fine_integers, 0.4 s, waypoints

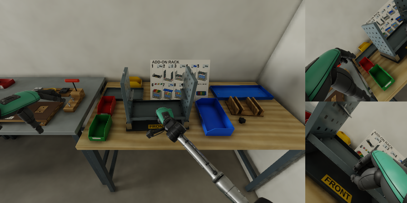R 609 -34 92, 51 10 -86, 82 24 52, 0, tips 15 42 123, 20 56 126, 3 53 125, -12 51 121, -28 51 110. L 420 344 314, 36 -11 -93, -88 29 -38, 96, tips 15 12 123, 21 -106 124, 4 -106 125, -13 -107 122, -28 -104 102. Base. Head 0 38. Camera 98 0 634, 77 0 -64, 0 -100 0
60899,-3447,9226,16505,21672,5669,0,1541,4157,12307,1991,5647,12598,304,5255,12524,-1231,5119,12111,-2801,5069,10967,42039,34378,31381,-16910,23242,-4545,9600,1511,1202,12308,2107,-10568,12423,401,-10622,12529,-1251,-10688,12155,-2812,-10439,10220,0,0,0,-1,6624

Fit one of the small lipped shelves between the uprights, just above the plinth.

60918,-3476,9130,16537,21529,5704,455,1483,3777,12329,2043,6001,12590,307,5538,12461,-1247,5511,12026,-2792,5557,10964,42047,34354,31384,-16912,23243,-4545,9600,1511,1199,12309,2107,-10568,12423,401,-10622,12529,-1251,-10688,12155,-2812,-10439,10220,-1,2,0,-10,6623
